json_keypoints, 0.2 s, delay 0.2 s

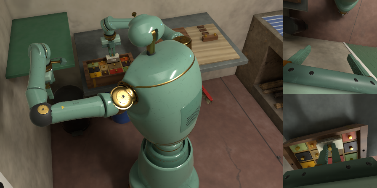R 523 -124 110, 0 0 -100, -58 -81 0, 12. L 455 348 228, 0 0 -100, -76 65 0, 110. Base. Camera -466 773 1124, 45 -53 -72, -77 -63 -2
{"right": {"points": [523.1, -123.8, 230.1, 531.8, -110.8, 110.1, 513.3, -136.7, 110.2]}, "left": {"points": [455.2, 347.9, 348.1, 405.2, 390.2, 228.3, 504.5, 306.3, 227.8]}, "base": [0.0, 0.0, 0.000]}

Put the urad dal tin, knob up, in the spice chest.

{"right": {"points": [523.3, -124.7, 209.1, 528.7, -116.4, 89.1, 517.1, -132.7, 89.1]}, "left": {"points": [454.9, 347.9, 348.3, 404.9, 390.2, 228.5, 504.2, 306.3, 228.1]}, "base": [0.2, 0.1, 0.000]}
